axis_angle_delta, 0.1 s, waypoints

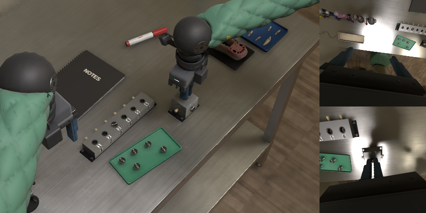R 686 -91 70, -1 0 -100, 22 -98 0, 8. L 645 345 306, 0 0 -100, 0 -100 0, 110. Camera 152 577 1147, 41 -44 -80, -70 -72 4

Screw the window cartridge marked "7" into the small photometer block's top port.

right position: 0.0 0.1 -0.6; rotation: -0.02 -0.22 -0.98 2.1; gripper: 0.9
left position: 0.0 0.0 0.0; rotation: 0.71 -0.70 0.06 0.1
